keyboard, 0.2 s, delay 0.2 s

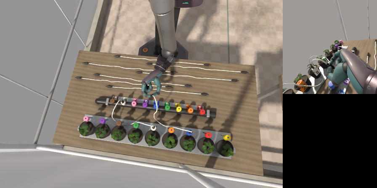R -2 756 231, 9 47 -88, -98 -14 -17, 0, tips 17 36 105, 18 58 108, 6 46 62, -10 43 56, -22 42 50. Base. Camera 909, -7 95 32, 100 7 0

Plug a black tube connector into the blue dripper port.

> d4 f15 s11 k3 e2 l2 x1 thumb 0 -1 0 index 0 0 1
